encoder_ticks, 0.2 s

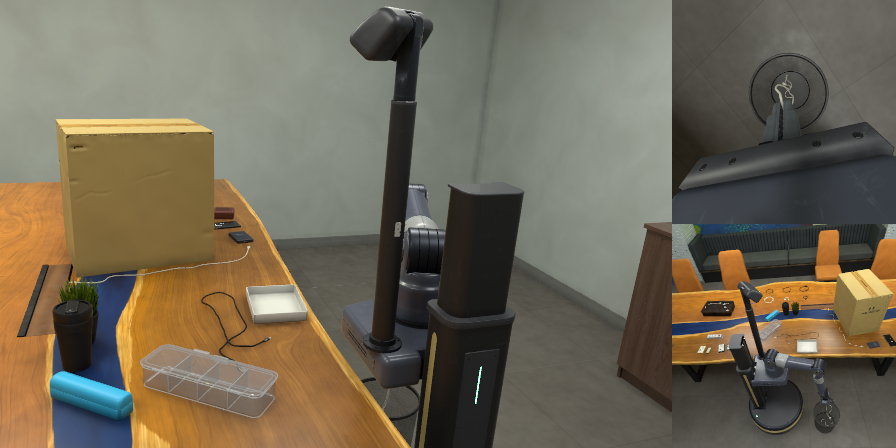R joints 20 89 77 5 -3 -5, 514 -166 513, 28 -11 -95, -35 -94 0, 3. Torso joints 467. Camera -1131 674 1491, 90 -33 -29, -33 -94 6
2275,3057,2925,2109,2011,1993,3,467

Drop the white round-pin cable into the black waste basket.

2275,3061,2922,2111,2011,1991,0,467
